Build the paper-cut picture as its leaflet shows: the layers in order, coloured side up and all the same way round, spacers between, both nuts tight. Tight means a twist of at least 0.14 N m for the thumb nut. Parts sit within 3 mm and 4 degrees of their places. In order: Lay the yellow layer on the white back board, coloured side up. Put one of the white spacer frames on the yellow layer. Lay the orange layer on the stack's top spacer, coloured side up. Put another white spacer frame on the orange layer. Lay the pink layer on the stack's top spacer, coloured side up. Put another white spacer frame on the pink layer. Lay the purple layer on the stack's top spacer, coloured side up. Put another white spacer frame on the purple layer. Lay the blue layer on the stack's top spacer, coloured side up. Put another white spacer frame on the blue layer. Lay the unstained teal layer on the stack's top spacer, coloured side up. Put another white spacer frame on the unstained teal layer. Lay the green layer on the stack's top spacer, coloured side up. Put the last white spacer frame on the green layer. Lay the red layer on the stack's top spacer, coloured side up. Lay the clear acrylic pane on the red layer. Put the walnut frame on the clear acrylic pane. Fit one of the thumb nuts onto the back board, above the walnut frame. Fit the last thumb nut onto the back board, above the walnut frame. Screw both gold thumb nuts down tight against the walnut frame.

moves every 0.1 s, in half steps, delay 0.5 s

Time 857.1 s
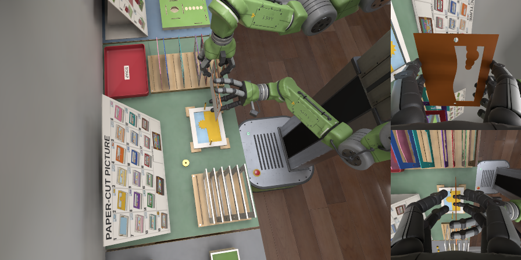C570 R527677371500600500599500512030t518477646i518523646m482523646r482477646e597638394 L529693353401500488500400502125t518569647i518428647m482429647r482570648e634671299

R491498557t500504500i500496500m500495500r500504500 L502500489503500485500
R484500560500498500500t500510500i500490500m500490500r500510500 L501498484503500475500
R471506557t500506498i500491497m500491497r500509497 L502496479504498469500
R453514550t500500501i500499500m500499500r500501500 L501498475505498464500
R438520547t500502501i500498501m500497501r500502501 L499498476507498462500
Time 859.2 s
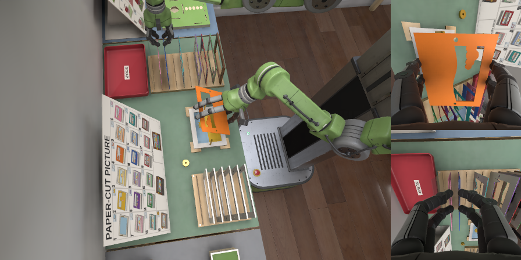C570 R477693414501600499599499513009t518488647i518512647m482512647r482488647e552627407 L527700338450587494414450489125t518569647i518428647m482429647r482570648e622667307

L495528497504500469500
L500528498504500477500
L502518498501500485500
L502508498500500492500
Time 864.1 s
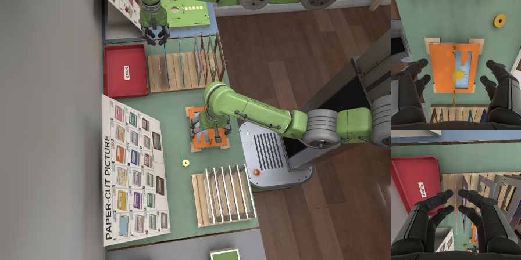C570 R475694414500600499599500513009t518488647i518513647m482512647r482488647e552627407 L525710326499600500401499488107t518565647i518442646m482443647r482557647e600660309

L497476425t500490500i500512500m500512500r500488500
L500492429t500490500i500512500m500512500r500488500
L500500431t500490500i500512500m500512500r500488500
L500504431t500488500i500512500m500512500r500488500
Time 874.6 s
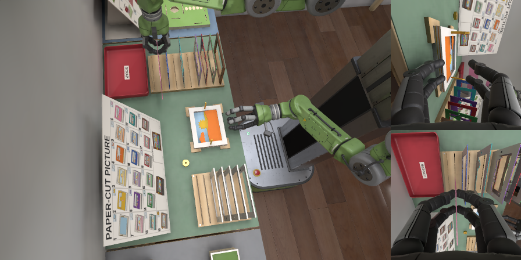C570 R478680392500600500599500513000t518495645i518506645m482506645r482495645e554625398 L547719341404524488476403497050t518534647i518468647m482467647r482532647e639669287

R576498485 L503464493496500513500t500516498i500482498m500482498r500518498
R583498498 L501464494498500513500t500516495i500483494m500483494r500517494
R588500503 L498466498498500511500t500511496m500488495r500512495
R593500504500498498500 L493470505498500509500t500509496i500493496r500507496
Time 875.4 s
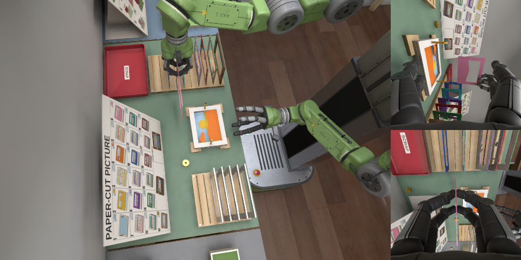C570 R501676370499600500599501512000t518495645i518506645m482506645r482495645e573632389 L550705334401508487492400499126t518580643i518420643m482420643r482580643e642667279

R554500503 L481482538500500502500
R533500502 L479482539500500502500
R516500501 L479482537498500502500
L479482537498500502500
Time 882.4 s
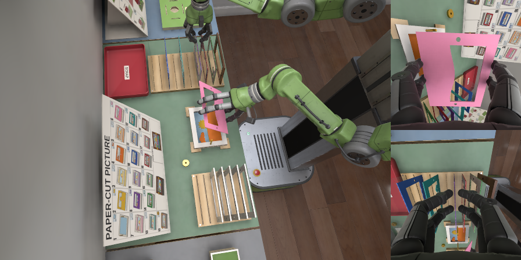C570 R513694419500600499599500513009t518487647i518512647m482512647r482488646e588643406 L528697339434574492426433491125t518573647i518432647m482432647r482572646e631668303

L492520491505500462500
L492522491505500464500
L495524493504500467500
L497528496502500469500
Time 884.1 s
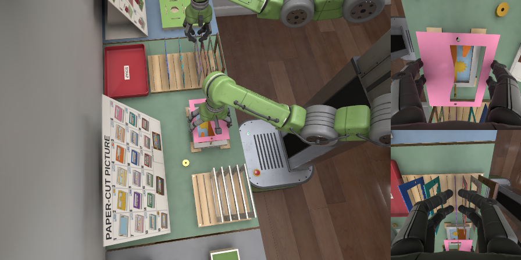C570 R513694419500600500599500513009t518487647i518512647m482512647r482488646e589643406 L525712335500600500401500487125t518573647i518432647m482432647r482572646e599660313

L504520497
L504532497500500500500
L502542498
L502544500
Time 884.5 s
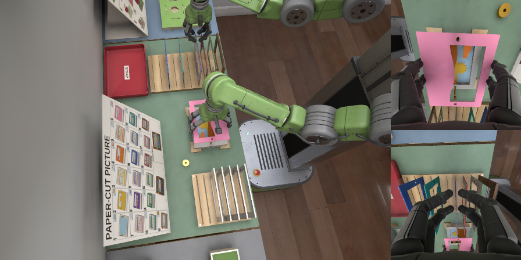C570 R513694419500600500599500513009t518487647i518512647m482512647r482488646e589643406 L526714335500600498401499486125t518573647i518432647m482432647r482572646e599661313

L502540500
L502528500
L502514498t500487504i500521504m500521504r500475506
L504508497t500496501i500507502m500507502r500492502
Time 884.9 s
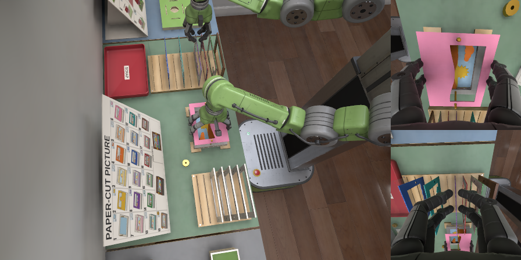C570 R513694419500600500599500513009t518487647i518512647m482512647r482488646e589643406 L526720335500600497401500486125t518573647i518432647m482432647r482572646e599661313

Lt500501500i500499500m500499500r500501500
Lt500502500i500499500r500501500
L502502500t500502500i500499501m500499501r500501501
Lt500502499i500498500m500498500r500501500
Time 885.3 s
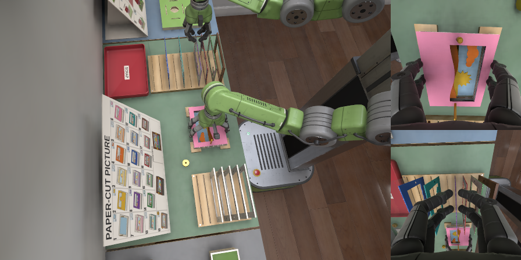C570 R513694419500600500599500513009t518487647i518512647m482512647r482488646e589643406 L526727335500600498401500486125t518573647i518432647m482432647r482572646e599662313

Lt500504497i500494498m500494498r500504498
Lt500504497i500492497m500493497r500504497
Lt500502499r500503499
Lr500501499
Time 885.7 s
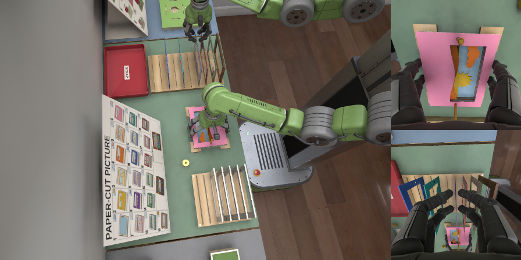C570 R513694419500600500599500513009t518487647i518512647m482512647r482488646e589643406 L526728335500600498401500486126t518576646i518430646m482429646r482575646e600662313

hold
Lm500499500
hold
hold
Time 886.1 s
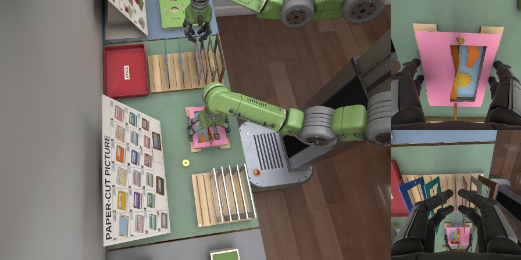C570 R513694419500600500599500513009t518487647i518512647m482512647r482488646e589643406 L526728335500600498401500486126t518580643i518422644m482423644r482579644e600662313

hold
L502494498
L502486498t500496502i500503502m500503502
L501472496502500500500t500490503i500508503m500509503r500495503
L502458489504502499500t500487502i500512502m500513502r500491503
L502444477i500512502m500511502r500491503
L502434467t500496500i500511500m500510500r500490501
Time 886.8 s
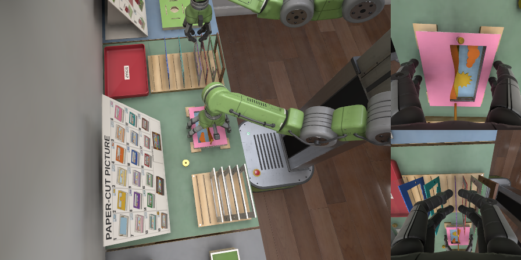C570 R513694419500600500599500513009t518487647i518512647m482512647r482488646e589643406 L526728335500600498401500486126t518579644i518421644m482421644r482578643e600662313

L502428451502500500500i500512500m500512500r500488500
L502426436t500498500i500511500m500511500r500488500
L502426428t500492500i500512500m500511500r500488500
L503428426t500491500i500512500m500512500r500488500
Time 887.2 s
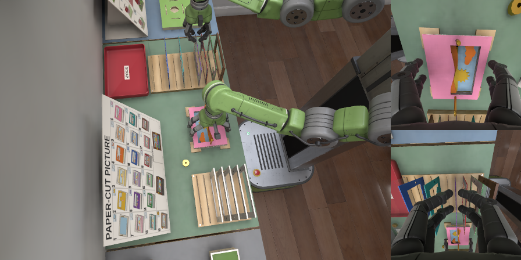C570 R513694420500600500599500513009t518487647i518512647m482512647r482488646e589643406 L526719333500600499401500487118t518567647i518433647m482433647r482571646e600662312

L504436428t500491500i500512500m500511500r500488500
L504446430t500491500i500512500m500512500r500488500
L505462432t500491500i500512500m500512500r500488500
L505478432t500491500i500512500m500512500r500488500
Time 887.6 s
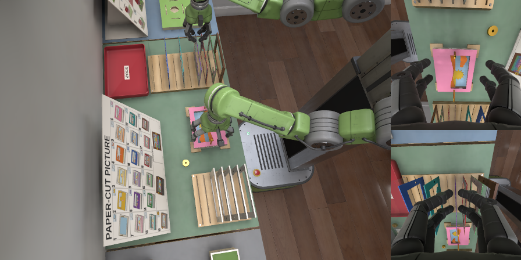C570 R513694419500600500599500513009t518487647i518512647m482512647r482488646e589643406 L526706323499600501401499487104t518564647i518445647m482445647r482558647e601660309

L506492429t500491500i500512500m500512500r500488500
L506500427t500490500i500512500m500512500r500488500
L507504425498500500500t500490500i500512500m500512500r500488500
L505504425t500488500i500512500m500513500r500488500
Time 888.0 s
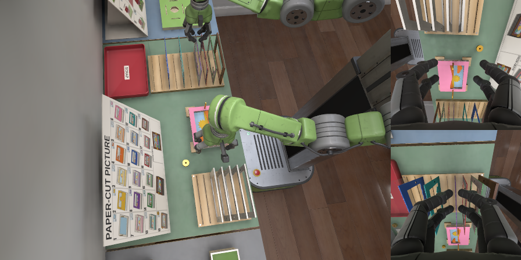C570 R513694419500600500599500513009t518487647i518512647m482512647r482488646e589643406 L527693308499600501401500487077t518552647i518459647m482458647r482544647e600655305

L506504427t500488500i500512500m500513500r500488500
L507504431t500487500i500506500m500506500r500488500
L506504438t500487500i500505500m500506500r500495500
L505502446t500487500r500495500
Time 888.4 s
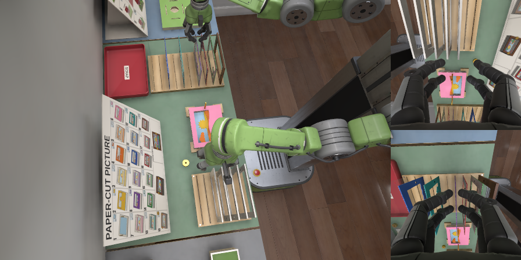C570 R513694419500600500599500513009t518487647i518512647m482512647r482488646e589643406 L527692293500600501401500487050t518540647i518473647m482473647r482530647e600653300

L504500460t500497499i500505499m500506499r500495499
L505500476t500494497i500513495m500512495r500486495
L504500489t500498500i500501500m500500499r500499500
Lt500492498i500506497m500506497r500494497
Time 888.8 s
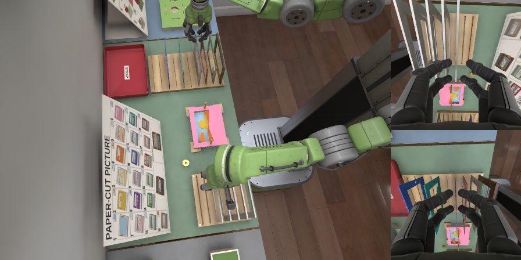C570 R513694419500600500599500513009t518487647i518512647m482512647r482488646e589643406 L529693276500600500401500487021t518522647i518485647m482485647r482515647e600653294

Lt500489496i500511494m500512494r500488494
Lt500499501i500495502m500496502r500504502
hold
L502506500
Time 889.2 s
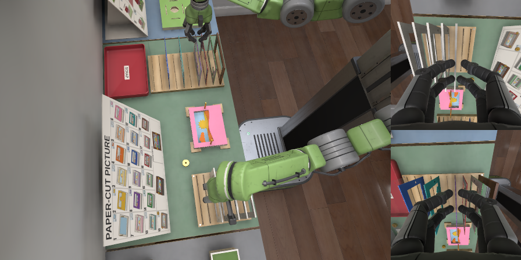C570 R513694419500600500599500513009t518487647i518512647m482512647r482488646e589643406 L529693270500600500401500487004t518514645i518494644m482493645r482507645e600653293

L502512500
L502520500t500501500m500498500
L502528502m500499500r500501500
L502526502
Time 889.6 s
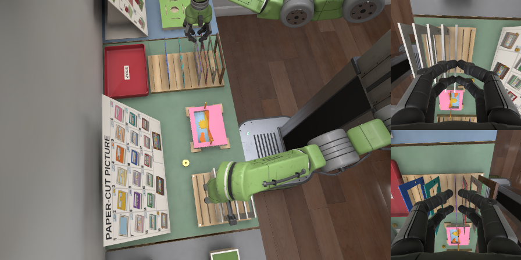C570 R513694419500600500599500513009t518487647i518512647m482512647r482488646e589643406 L529693270500600500401500487004t518511646i518491646m482491646r482509646e600653293

L502518500
hold
L502500500
hold
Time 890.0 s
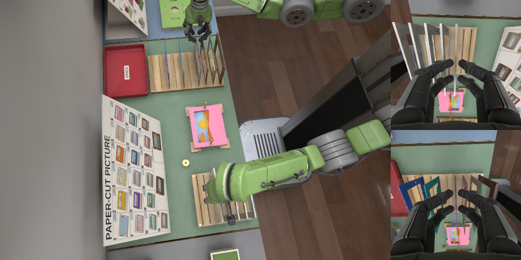C570 R513694419500600500599500513009t518487647i518512647m482512647r482488646e589643406 L529698270500600500401500487009t518512647i518488647m482488647r482512647e600655293

Lt500495500i500506500m500505500r500494500
hold
Lt500495500i500506500m500505500r500494500
Lt500499500i500501499r500499499
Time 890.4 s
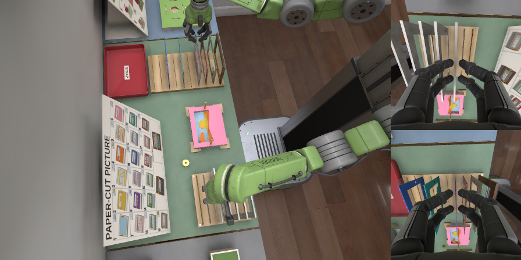C570 R513694419500600500599500513009t518487647i518512647m482512647r482488646e589643406 L529700270500600500401500487009t518513647i518488647m482488647r482513647e600656293

Lt500488494i500519490m500517491r500482490
Lt500477486i500534477m500533479r500466478
Lt500469479i500543466m500542467r500457467
Li500542467
Lt500471480r500459468
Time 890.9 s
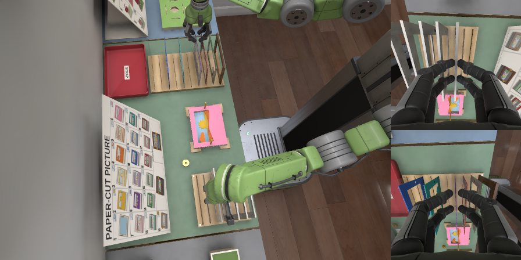C570 R513694419500600500599500513009t518487647i518512647m482512647r482488646e589643406 L529700270500600500401500487001t518509647i518491648m482491647r482509648e600656293

hold
L502494500
L502490500
L503478504
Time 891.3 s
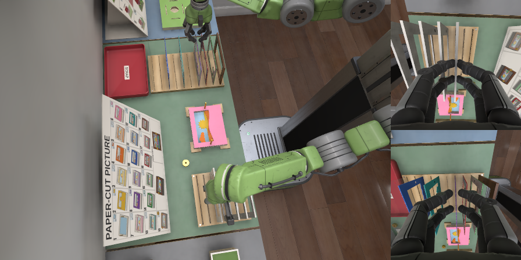C570 R513694419500600500599500513009t518487647i518512647m482512647r482488646e589643406 L529700270500600500401500487000t518506646i518493646m482493646r482506646e600656293

L502466508500500502500
L499464525498500511500
L495468548498500521500
L491476569498500529500
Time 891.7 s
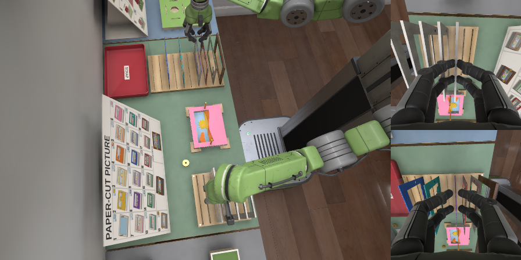C570 R513694419500600500599500513009t518487647i518512647m482512647r482488646e589643406 L529700270500600500401500487000t518506645i518493646m482493646r482506646e600656293

L486480582496500533500
L478482592495500536500
L470480596495500536500
L464480597497500535500
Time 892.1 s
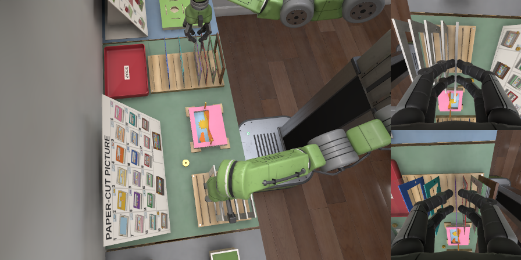C570 R513694419500600500599500513009t518487647i518512647m482512647r482488646e589643406 L528694272496600499401496487000t518506645i518493646m482493646r482506646e601655294

L460480598498500533500
L469486592496502533500
L482496585497502535500
L504510569497500535500
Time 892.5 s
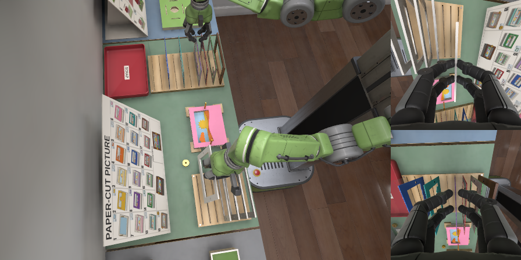C570 R513694419500600500599500513009t518487647i518512647m482512647r482488646e589643406 L523689291470595495405470487000t518506645i518493646m482493646r482506646e612662302

L525522552497500535500
L539532541495500538500
L544538538496500540500
L547540540496502540500
